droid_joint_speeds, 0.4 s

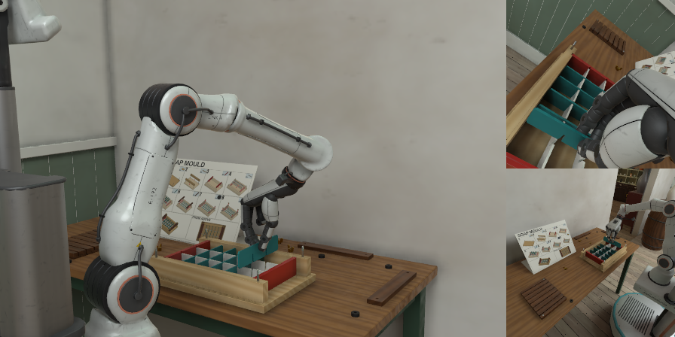R joints 18 14 99 8 99 -146, 533 -15 127, -2 6 -100, 6 100 5, 0, tips 21 58 176, 34 76 178, 8 78 177, -14 61 80, -31 59 72. Torso joints 400. Base. Camera -652 -774 558, 83 54 -16, 54 -84 -2

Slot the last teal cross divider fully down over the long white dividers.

[0.01, 0.00, 0.04, 0.04, -0.04, -0.01, 1.00, 0.000, 0.000, 0.000, 0.000, 0.000, 0.000, 0.000, 0.000, 0.000, 0.000, 0.000, 0.000, 0.000, 0.000, 0.000, 0.000, 0.000, 0.000, 0.000]
